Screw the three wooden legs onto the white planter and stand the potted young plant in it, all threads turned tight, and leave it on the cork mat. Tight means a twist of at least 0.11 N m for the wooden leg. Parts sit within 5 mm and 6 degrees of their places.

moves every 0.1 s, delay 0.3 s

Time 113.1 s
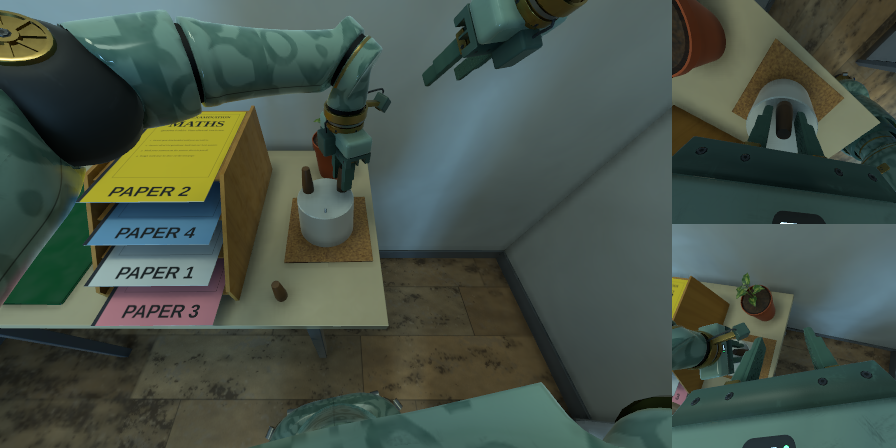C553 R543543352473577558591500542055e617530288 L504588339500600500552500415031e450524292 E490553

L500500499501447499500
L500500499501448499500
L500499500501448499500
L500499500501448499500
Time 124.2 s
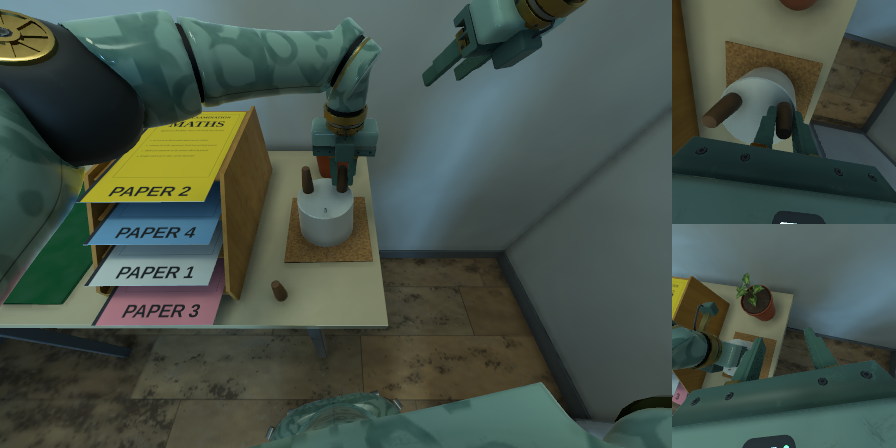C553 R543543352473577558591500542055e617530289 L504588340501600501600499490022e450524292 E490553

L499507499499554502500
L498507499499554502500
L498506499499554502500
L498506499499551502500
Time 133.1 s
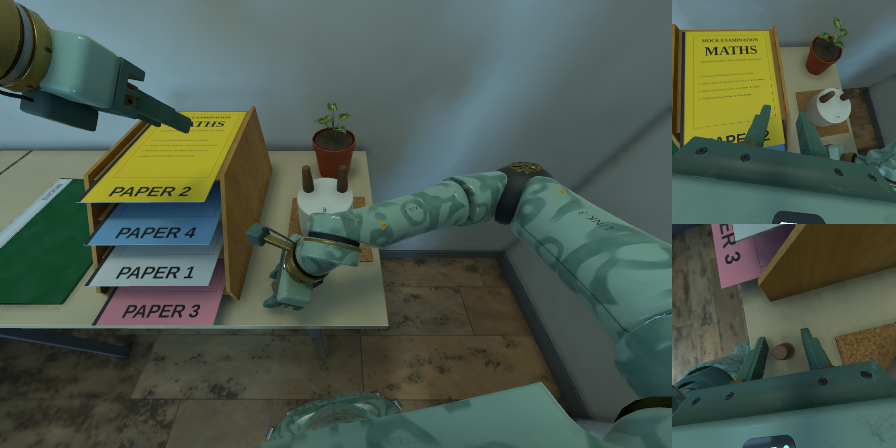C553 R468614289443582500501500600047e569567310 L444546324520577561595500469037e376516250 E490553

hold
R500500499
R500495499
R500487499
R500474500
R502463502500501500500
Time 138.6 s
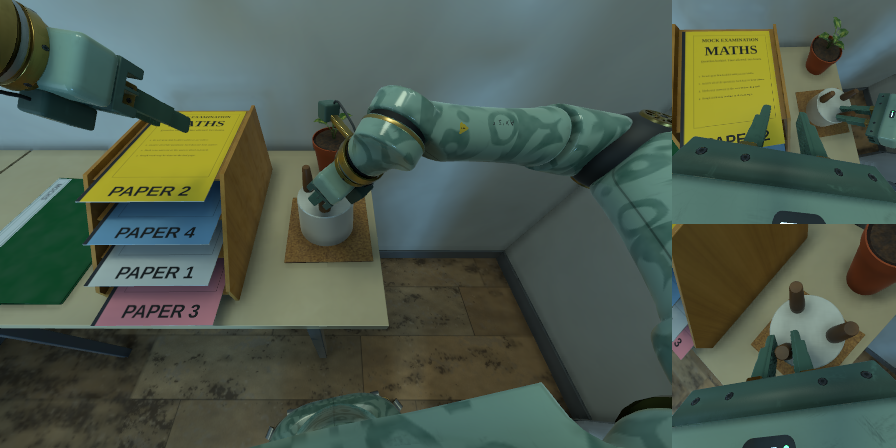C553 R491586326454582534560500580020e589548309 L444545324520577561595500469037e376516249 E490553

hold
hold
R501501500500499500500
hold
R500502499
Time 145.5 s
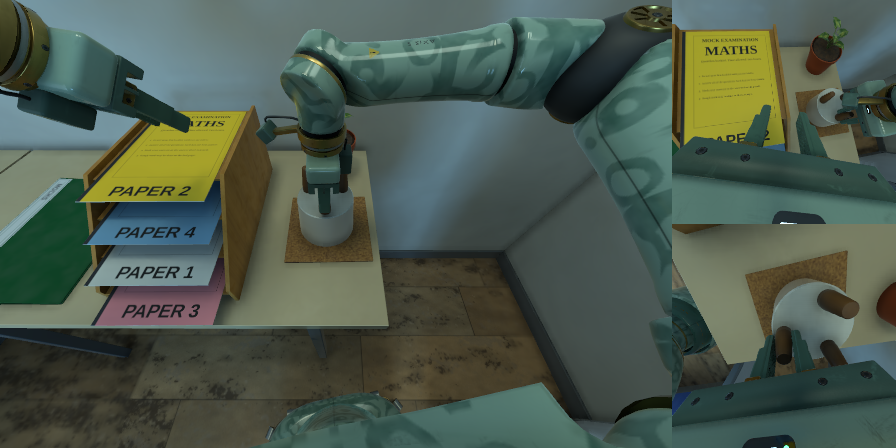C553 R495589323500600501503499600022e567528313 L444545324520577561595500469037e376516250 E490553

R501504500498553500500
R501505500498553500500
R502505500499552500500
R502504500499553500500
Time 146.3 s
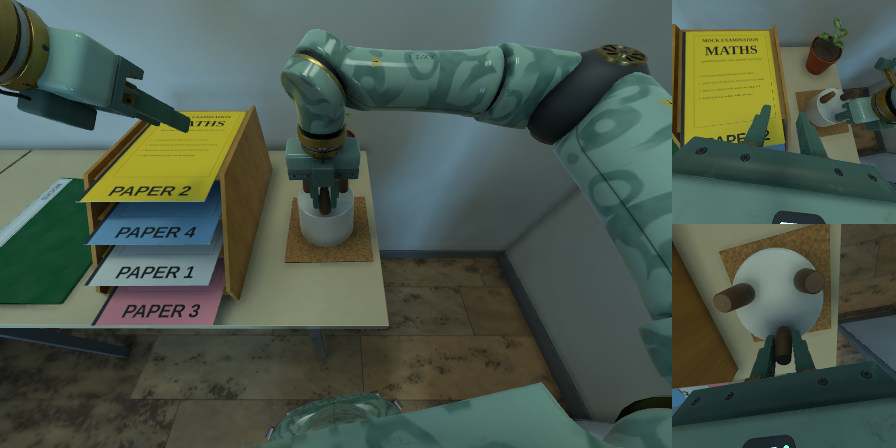C553 R495589323500600500600500496022e568535314 L444545324520577561595500469037e376516250 E490553

R502504500499545499510
R502504500498525499509
hold
R500499499500501500500
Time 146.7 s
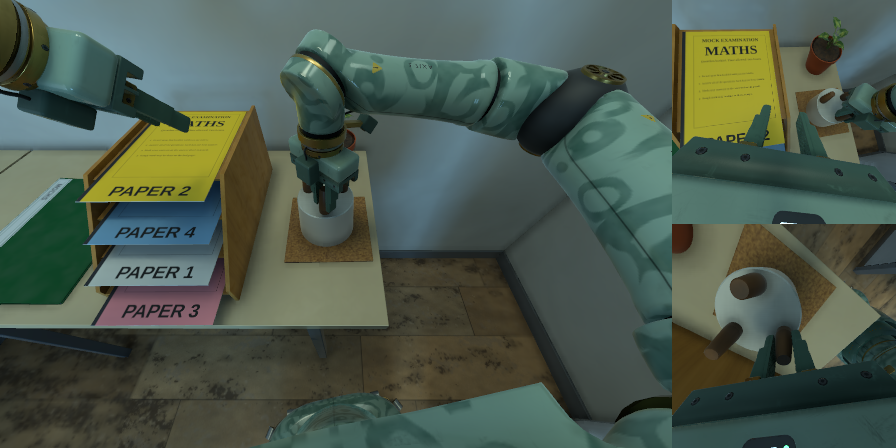C553 R495589323500600501568501426022e567539314 L444545324520577561595500469037e376516250 E490553

R499496498500492500500
R500496499500471500500
R500497500501454501500
R500498500501448501500
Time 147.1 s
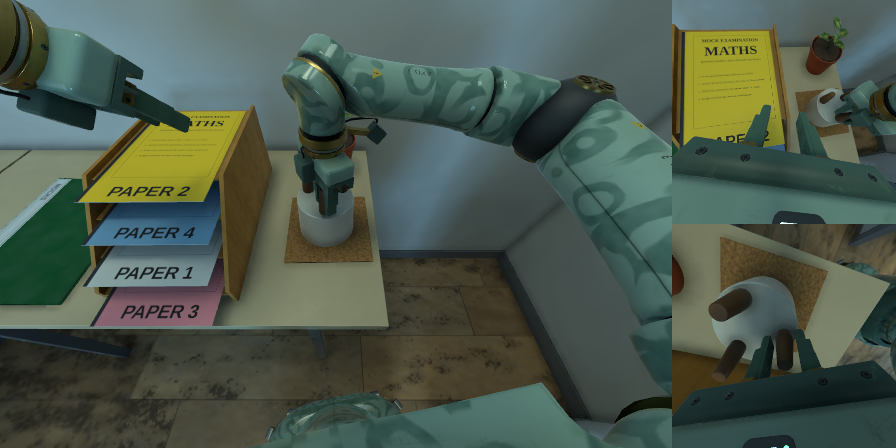C553 R495590323500600500550500413031e567541314 L444545324520577561595500469037e376516249 E490553

R500499499500447500500
R500499499500447501500
R500499500501448501500
R500499500501448501500
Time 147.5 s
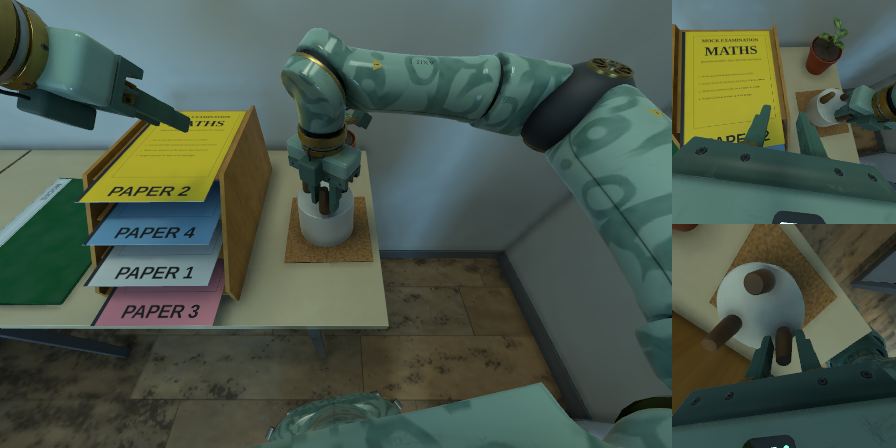C553 R495589323500600500590500456031e568536314 L444545324520577561595500469037e376516249 E490553

R500499499501447501500
R500500499501447501500
R500500500501447500500
R500499499500447500500
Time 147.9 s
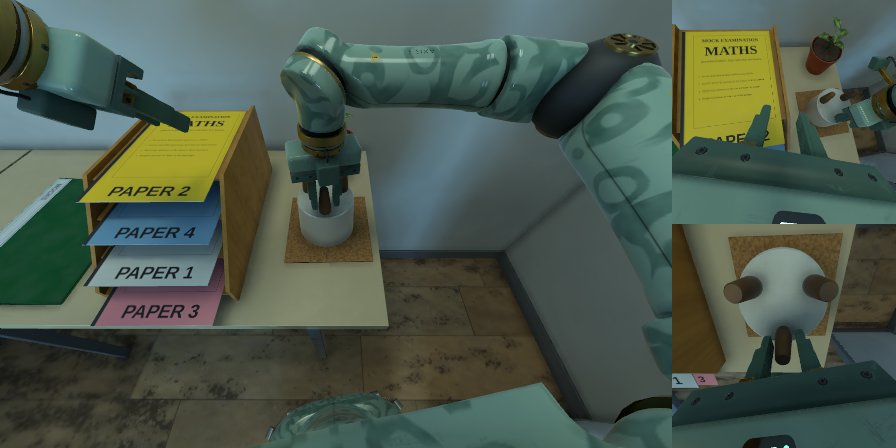C553 R495589323500600500594500533031e567532313 L444545324520577561595500469037e376516249 E490553

R500499499500447501500
R500500500501448501500
R500499500501447501500
R500499499501447500500
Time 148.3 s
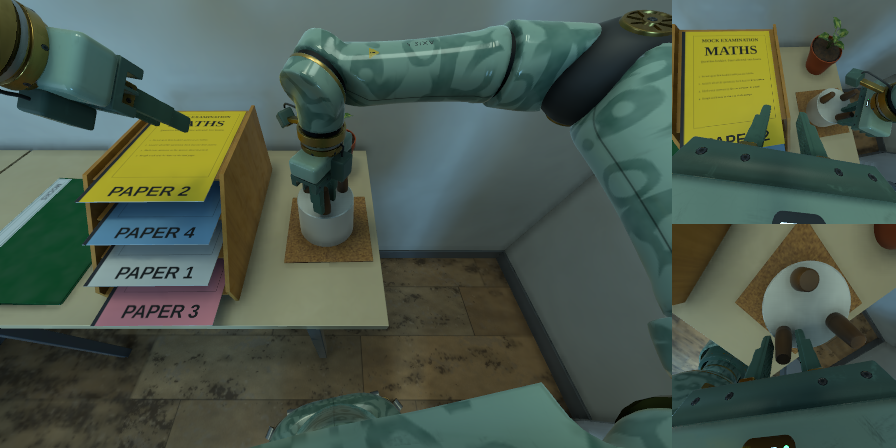C553 R495589323500600500541500591031e567528312 L444545324520577561595500469037e376516249 E490553

R500499499501448500500
R500499500500448501500
R500500500500447501500
R500500499501447500500
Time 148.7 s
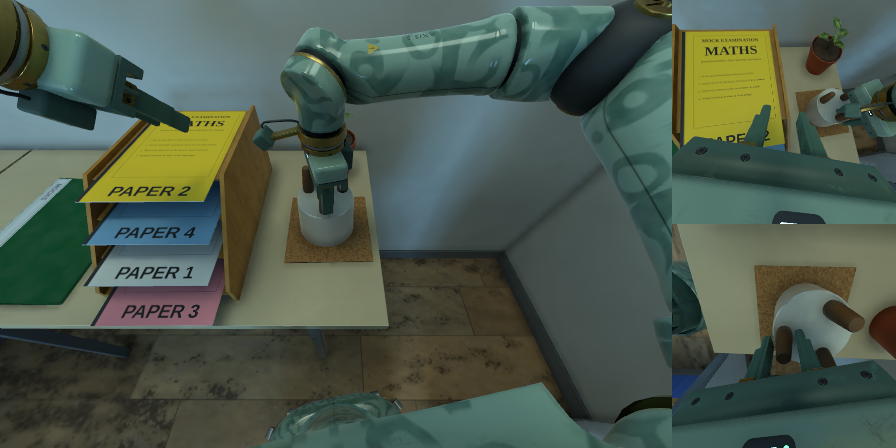C553 R495589323500600500462500593031e567524312 L444545324520577561595500469037e376516249 E490553

R500499499501447500500
R500499499500447501500
R500500500500456501500
R501500500501477500500
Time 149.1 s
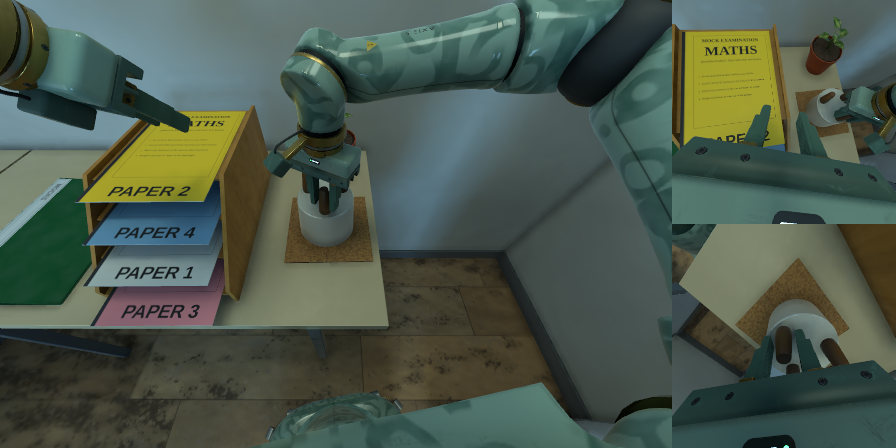C553 R495589323500600500407500537031e566522311 L444545324520577561595500469037e376516249 E490553

hold
R500499499
hold
R500499500500500500469
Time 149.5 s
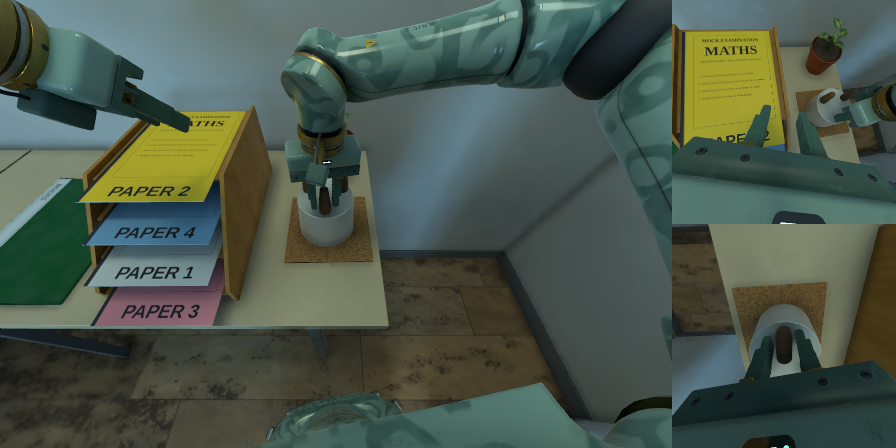C553 R495589323500600500403500478031e566520311 L444545324520577561595500469037e376516249 E490553

hold
hold
R500501499
R500502499
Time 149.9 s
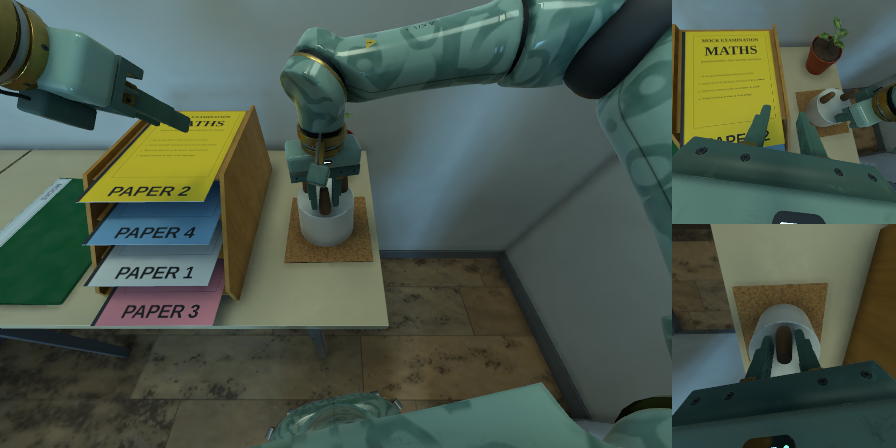C553 R495589323500600500403500477023e566520311 L444545324520577561595500469037e376516249 E490553

R500504499
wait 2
R500504499499508500500
R500504499499528500500
R500504499499545499500
R500504499499551499500
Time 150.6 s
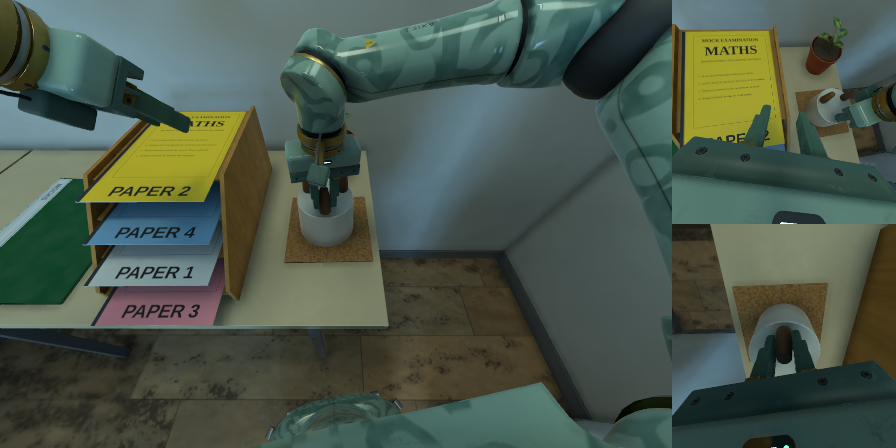C553 R495589323500600500402500479022e566520311 L444545324520577561595500469037e376516250 E490553

R500504499499553500500
R500504499499553499500
R500504499498553499500
R500504499498553500500
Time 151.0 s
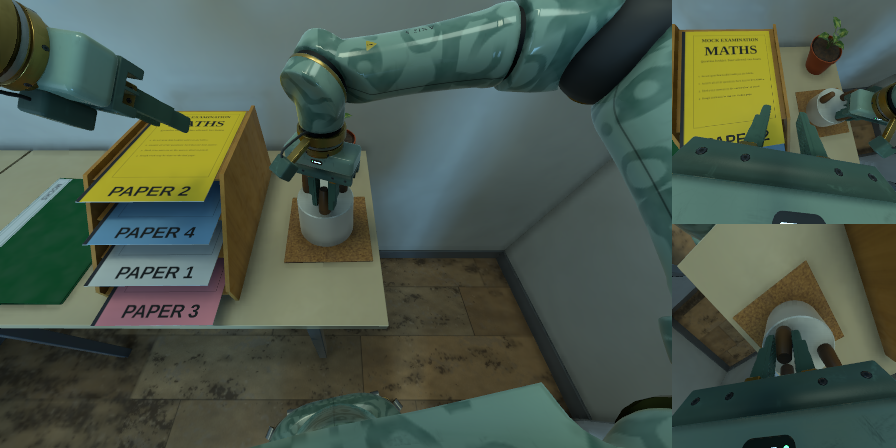C553 R495589323500600501409500542022e566522311 L444545324520577561595500469037e376516250 E490553

R501504500498552499500
R501504500498552499500
R501504500498552499500
R501504500499552499500
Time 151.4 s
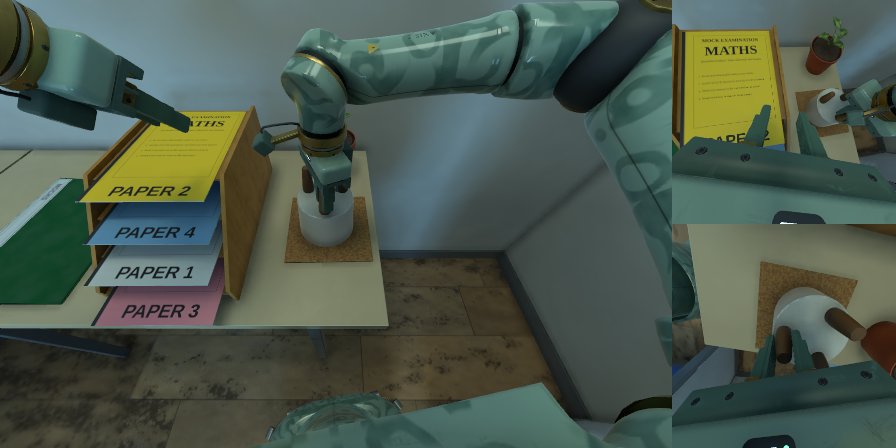C553 R495589323499600501467499594022e567524312 L444545324520577561595500469037e376516250 E490553

R501504500498553499500
R501504500498553500500
R501504500499554500500
R501505500499553500500
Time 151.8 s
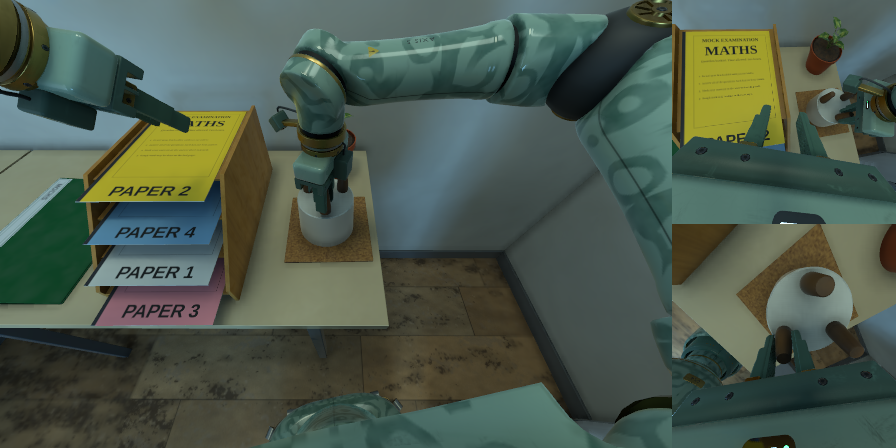C553 R495589323500600501543499590022e567526312 L444545324520577561595500469037e376516250 E490553

R501504500499553500500
R501505500498552500500
R501505500498553500500
R501505500499553499500
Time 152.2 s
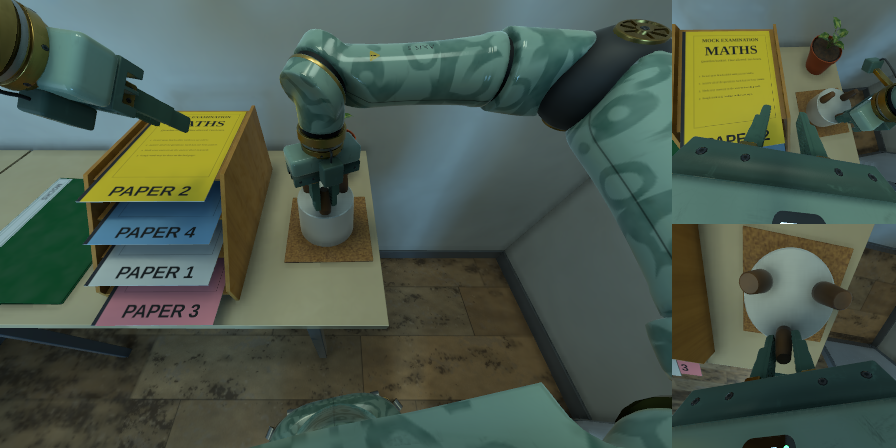C553 R495589323500600501595500533022e567530313 L444545324520577561595500469037e376516250 E490553

R501504500499553499500
R502505500499553499500
R502505500499553499500
R502505500499553499500
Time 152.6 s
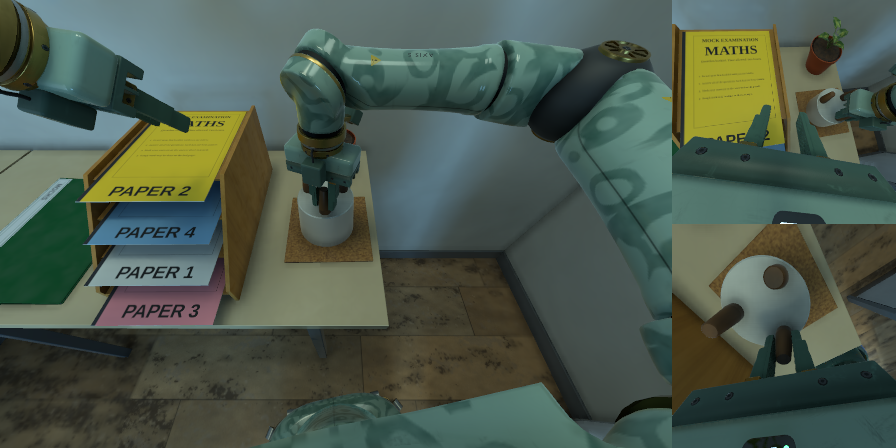C553 R495589323500600500590500456022e567533314 L444545324520577561595500469037e376516250 E490553

R502505500498544499510
R502505500498524499509
R501504500
R500497499
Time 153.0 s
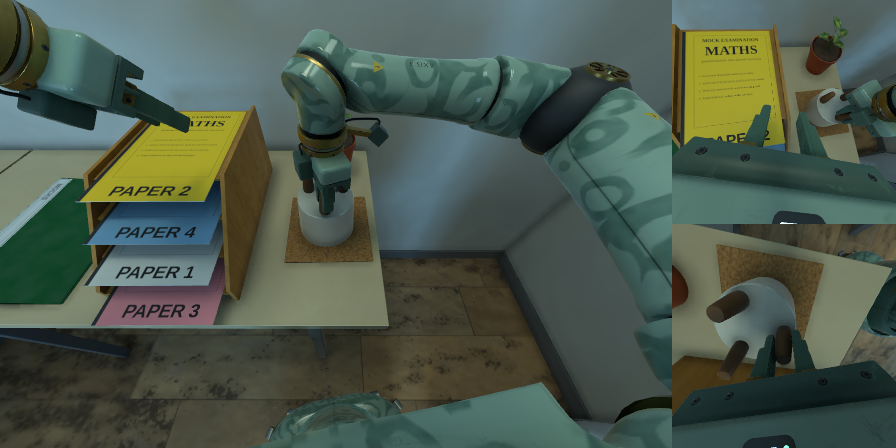C553 R495589323499600501533501406022e568538314 L444545324520577561595500469037e376516250 E490553

R500495499500492500500
R500496500501472500500
R500498500501455500500
R500499499500449501500
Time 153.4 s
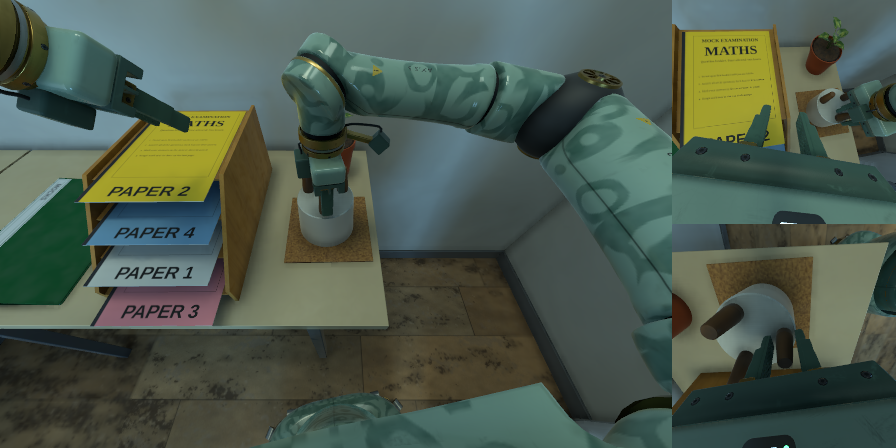C553 R495590323500600500522500402031e567540314 L444545324520577561595500469037e376516249 E490553

R500499499500448501500
R500499499501448501500
R500499499501448500500
R500499499501448500500
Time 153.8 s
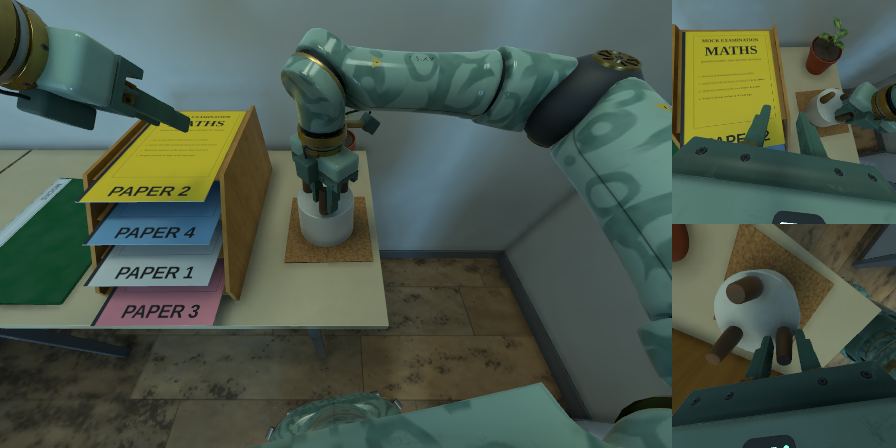C553 R495589323500600499577500436031e568535313 L444545324520577561595500469037e376516249 E490553

R500499500500448501500
R500500500500448501500
R500500499501449501500
R500499499501449501500
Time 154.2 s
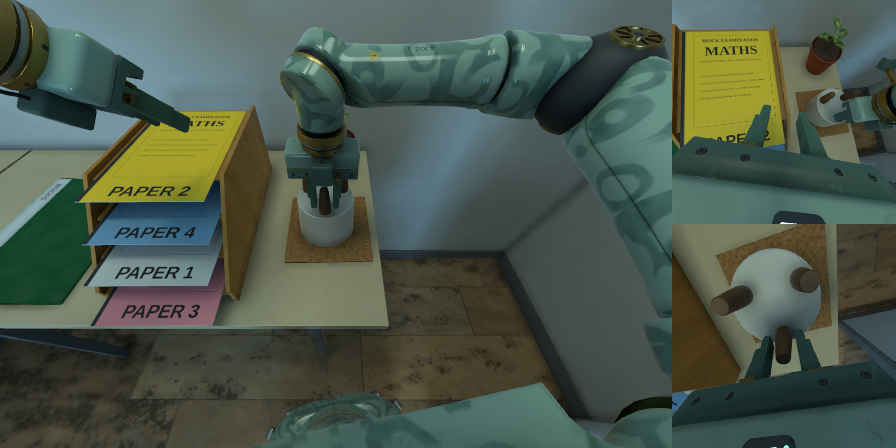C553 R495589323500600500599500511031e567531313 L444545324520577561595500469037e376516249 E490553

R500499499501449500500
R500500500501448500500
R500499500500448501500
R500499499500448501500
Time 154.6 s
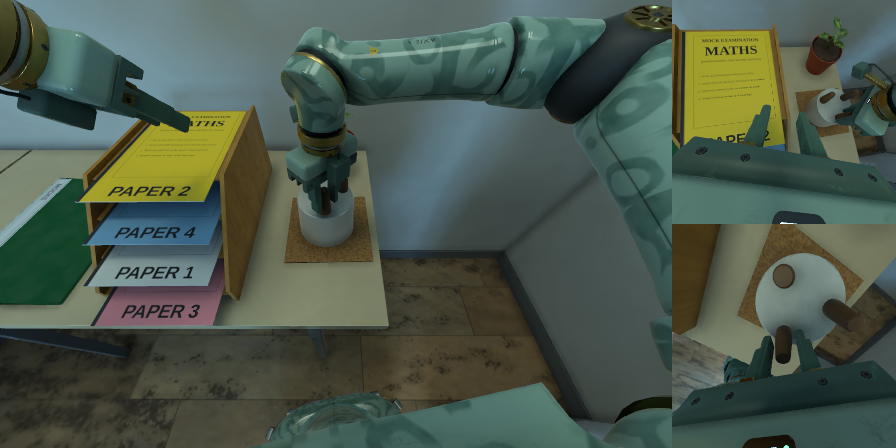C553 R495589323500600500563500578031e567527312 L444545324520577561595500469037e376516249 E490553

R501499499501448501500
R500500499501448501500
R500500500501449500500
R500499500501449500500
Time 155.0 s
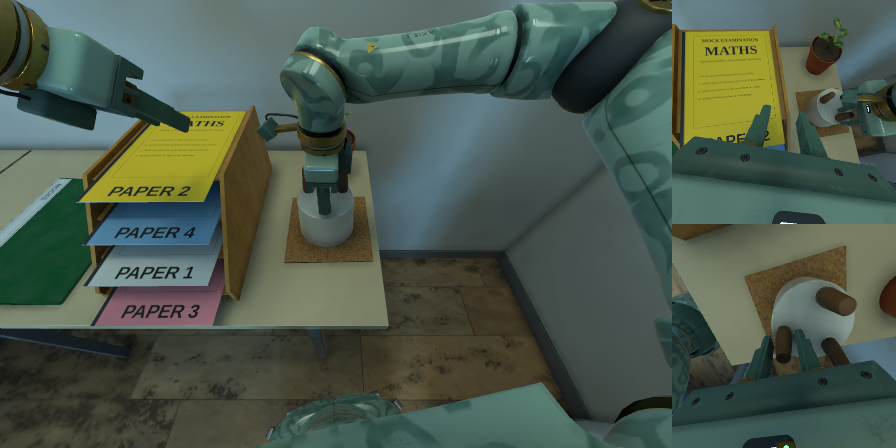C553 R495589323500600500489500599031e567524312 L444545324520577561595500469037e376516249 E490553

R500499500500448501500
R500499499500448501500
R500500499501448500500
R500500499501449500500
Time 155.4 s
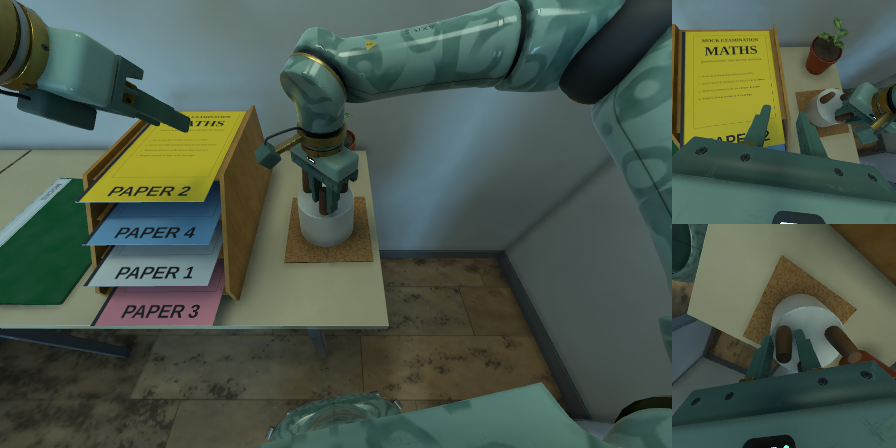C553 R495589323500600500422500562031e566522311 L444545324520577561595500469037e376516249 E490553

R500499500501457500500
R500499500500477500500
R500499499500493500500
hold
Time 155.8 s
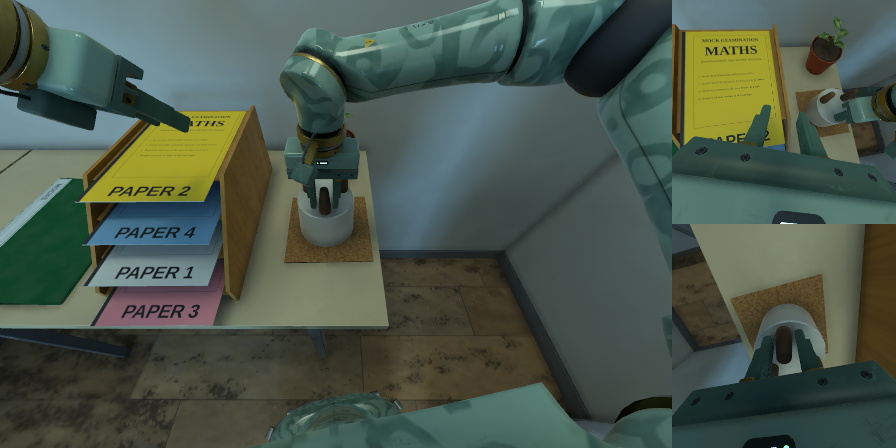C553 R495589323500600500401500490031e566520311 L444545324520577561595500469037e376516249 E490553

hold
R501500500500501500469
hold
R500500499500500500500
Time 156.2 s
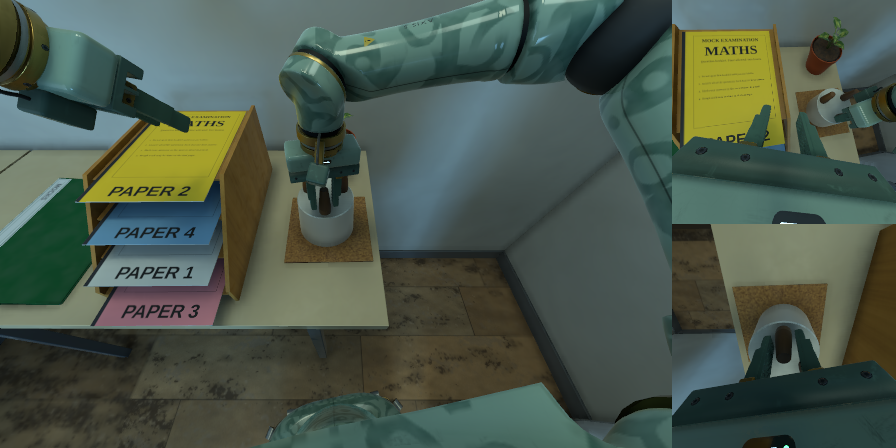C553 R495589323500600500403500477031e565519310 L444545324520577561595500469037e376516249 E490553

R500500499
R500502499
R500503499
R500504500
hold
R500504500500508500500
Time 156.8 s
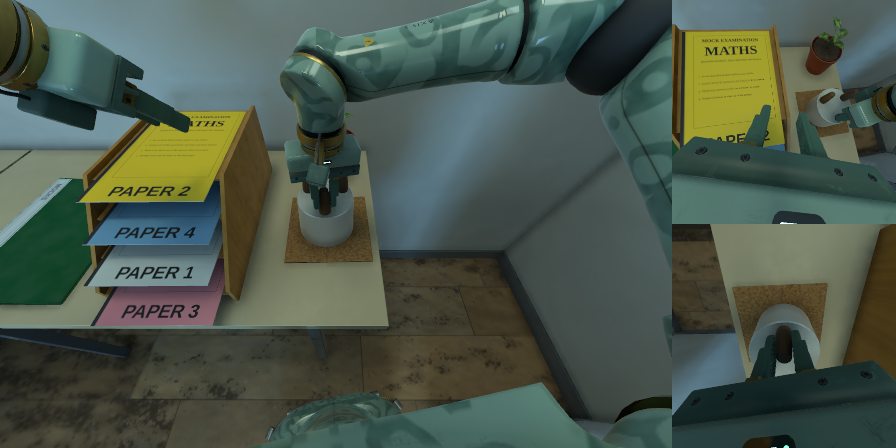C553 R495589323500600500403500477021e566519311 L444545324520577561595500469037e376516250 E490553

R500504500499528500500
R500504499499545500500
R500504499499552499500
R500504500499552499500
R501503500499552499500
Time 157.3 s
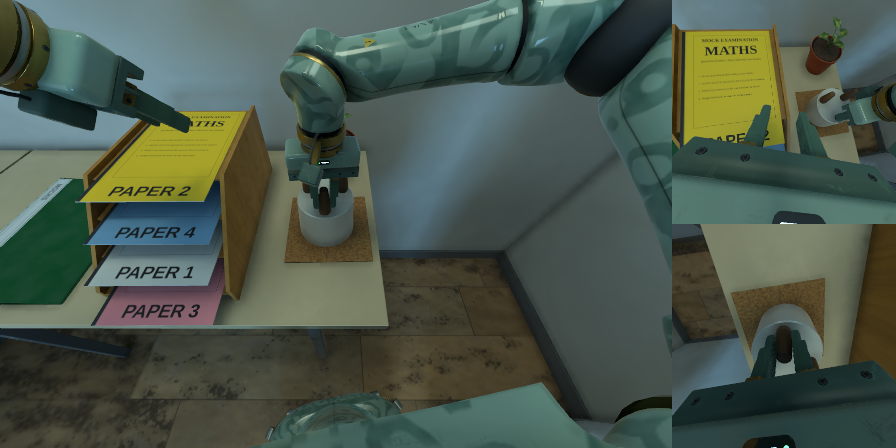C553 R495589323500600500400500496021e566520311 L444545324520577561595500469037e376516250 E490553

R501503500499553499500
R500504500499553499500
R500504500498553499500
R500504500498553500500
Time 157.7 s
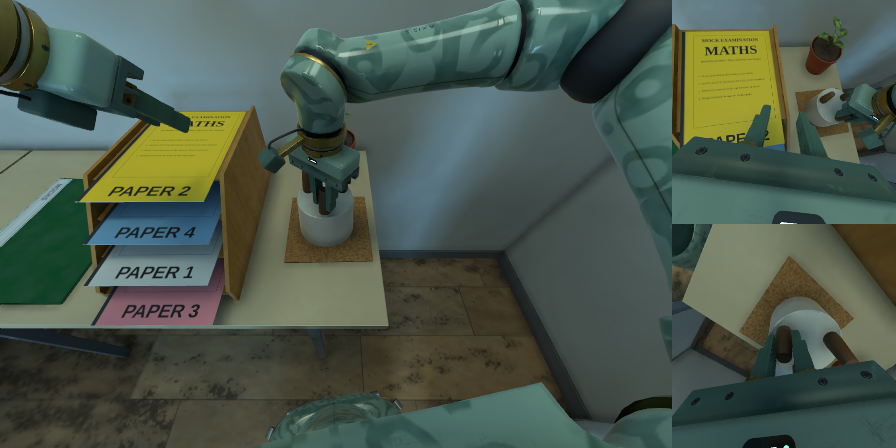C553 R495589323500600500426499567021e566522311 L444545324520577561595500469037e376516250 E490553

R501504500498553500500
R501504500498552499500
R501504500498552499500
R501504500499553500500
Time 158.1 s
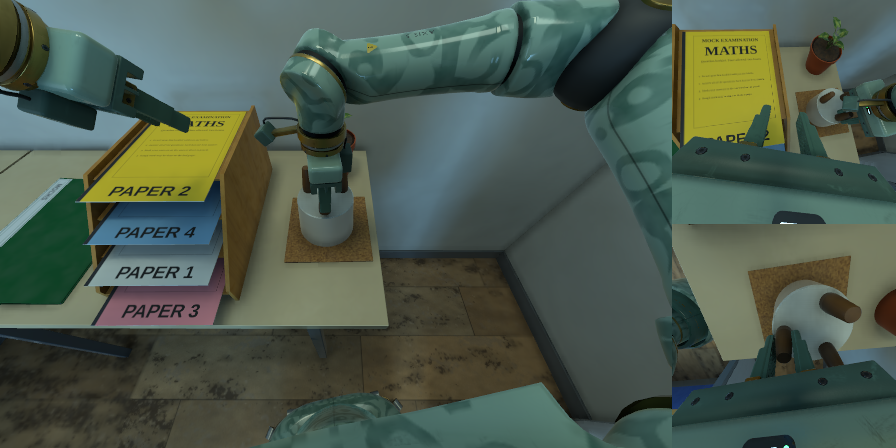C553 R495589323500600501496499600022e567524312 L444545324520577561595500469037e376516250 E490553

R501504500499553500500
R501504500498553500500
R501504500498553500500
R501504500499553500500
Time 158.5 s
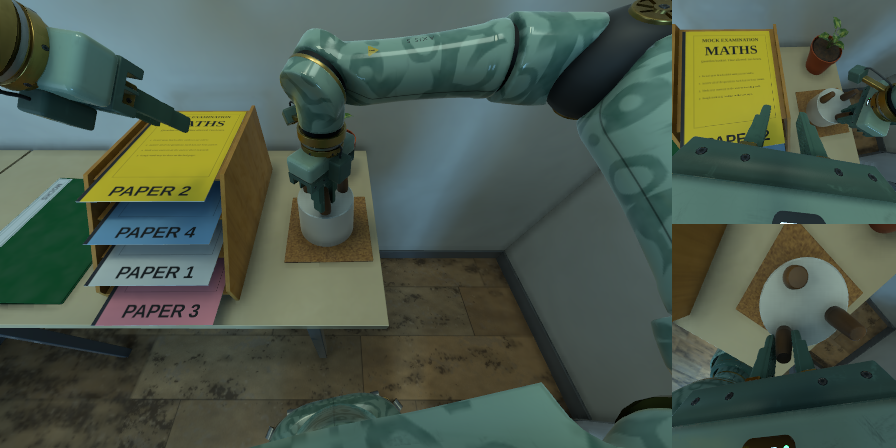C553 R495589323500600501568499573022e567526312 L444545324520577561595500469037e376516250 E490553

R501504500499552500500
R501504500499552500500
R501504500499553499500
R501505500499553499500
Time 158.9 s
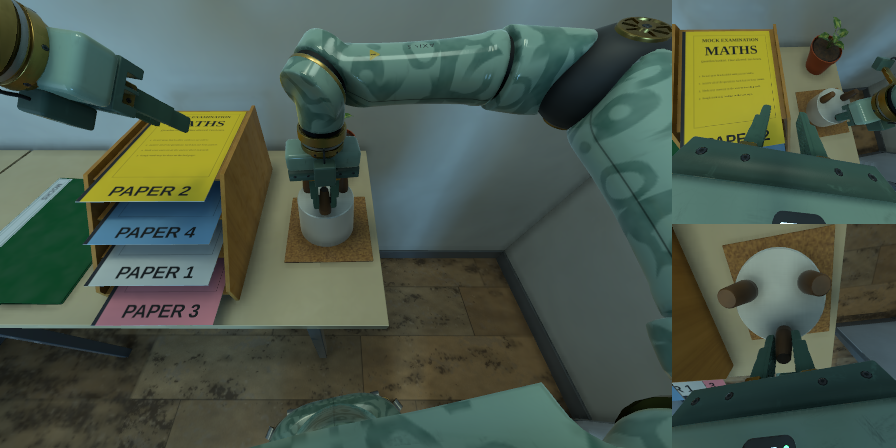C553 R495589323500600500600500503022e567530313 L444545324520577561595500469037e376516250 E490553

R501505500499553499500
R502504500498552499500
R502504500498544499510
R501504500499525499509
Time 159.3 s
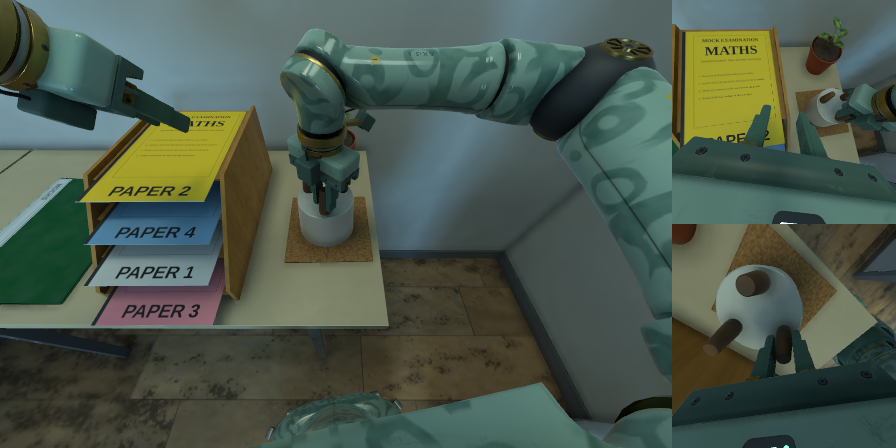C553 R495589323500600501573501431022e567534314 L444545324520577561595500469037e376516250 E490553

hold
R500497499
R500496499500492500500
R500497499500472501500
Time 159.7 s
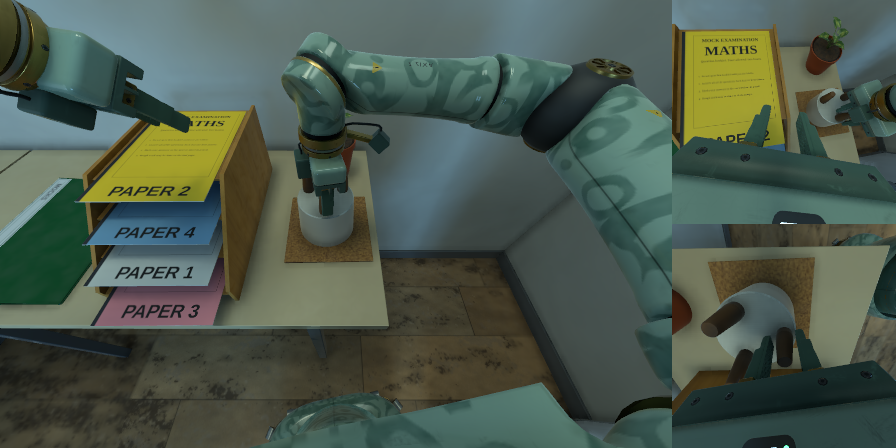C553 R495590323500600500521500402031e567537314 L444545324520577561595500469037e376516249 E490553

R500498499500455501500
R501498499500449500500
R500499500501448500500
R500499500501448501500
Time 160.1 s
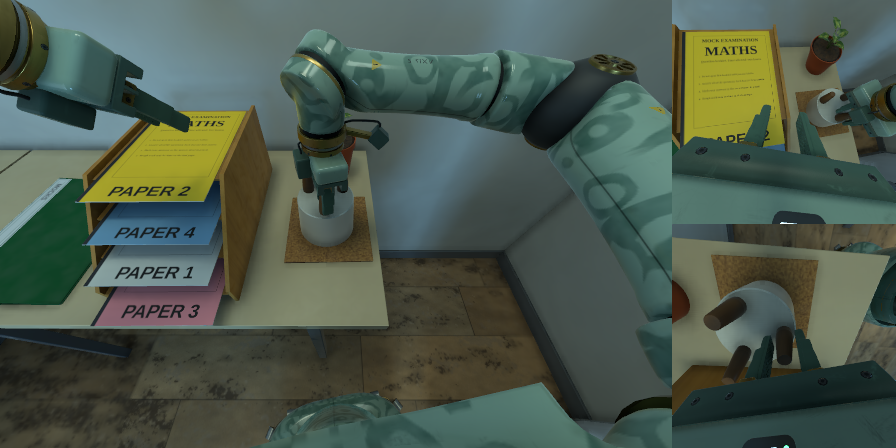C553 R495589323500600500547500412031e568535313 L444545324520577561595500469037e376516249 E490553

R500499499500448501500
R500500499500448501500
R500500500501448501500
R500499500501448501500
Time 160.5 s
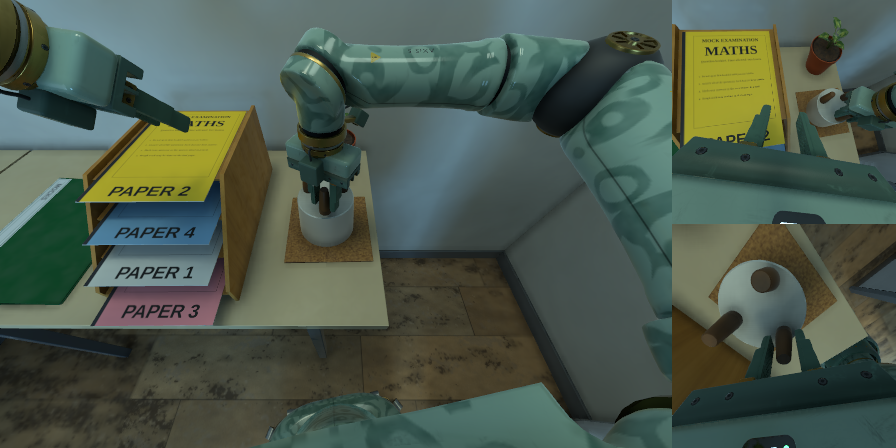C553 R495589323500600500592500462031e568531313 L444545324520577561595500469037e376516249 E490553

R500499499501448500500
R500500499501449500500
R500499499501449501500
R500499500500448501500
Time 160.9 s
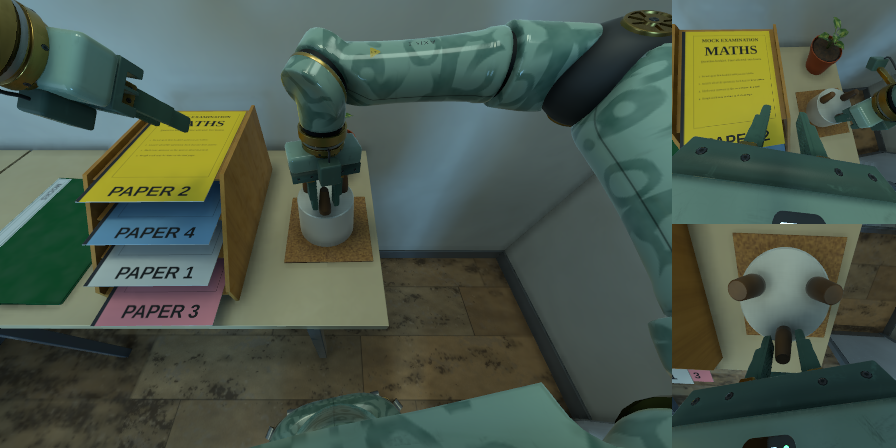C553 R495589323500600499592500539031e567528312 L444545324520577561595500469037e376516249 E490553

R500499500500448501500
R500500499501448501500
R500500499501448501500
R500499500501449500500
